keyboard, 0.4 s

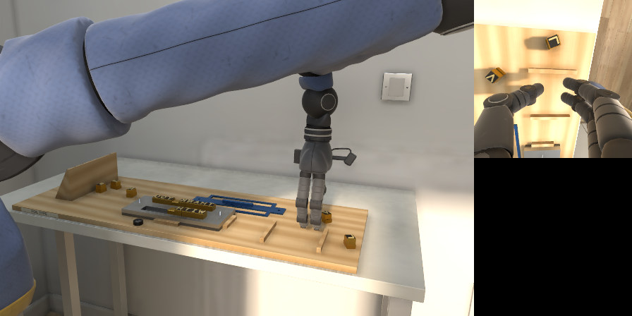R 177 373 889, -1 100 -6, -36 -6 -93, 32, tips 0 -28 176, 15 27 178, -15 26 178. Base. Camera 447, 0 26 97, 100 -1 0

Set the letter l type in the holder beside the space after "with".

> d62 f2 s22 q3
